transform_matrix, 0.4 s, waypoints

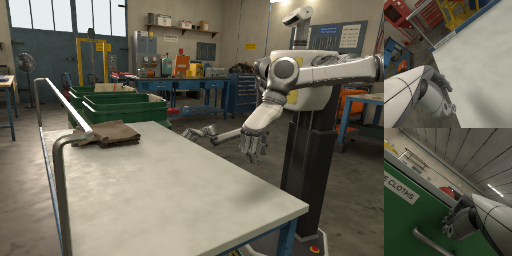R 502 -366 726, 72 16 -67, 65 15 74, 0, tips 17 42 133, 25 52 135, 6 50 133, -11 55 131. L 575 467 984, -25 -6 -97, -94 -24 25, 30, tips 15 -28 135, 24 -73 135, 7 -73 135, -11 -74 131. Base. Camera 993 1029 1236, -35 -90 -26, -94 35 4
right matrix: -0.223 0.652 0.725 0.502 0.975 0.150 0.165 -0.366 -0.001 0.743 -0.669 0.726; gripper: 0.000; thumb: 0.017 0.042 0.133; index: 0.025 0.052 0.135; middle: 0.006 0.050 0.133; ring: -0.011 0.055 0.131
left matrix: 0.248 -0.937 -0.246 0.575 -0.969 -0.240 -0.062 0.467 -0.001 0.254 -0.967 0.984; gripper: 0.030; thumb: 0.015 -0.028 0.135; index: 0.024 -0.073 0.135; middle: 0.007 -0.073 0.135; ring: -0.011 -0.074 0.131
base: 0.000 0.000 0.000

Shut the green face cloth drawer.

right matrix: -0.226 0.652 0.724 0.508 0.974 0.152 0.166 -0.365 -0.002 0.743 -0.669 0.725; thumb: 0.018 0.046 0.132; index: 0.026 0.055 0.135; middle: 0.007 0.054 0.135
left matrix: 0.245 -0.936 -0.252 0.575 -0.969 -0.236 -0.066 0.466 0.002 0.260 -0.966 0.984; gripper: 0.029; thumb: 0.015 -0.028 0.134; index: 0.025 -0.073 0.135; ring: -0.011 -0.074 0.132
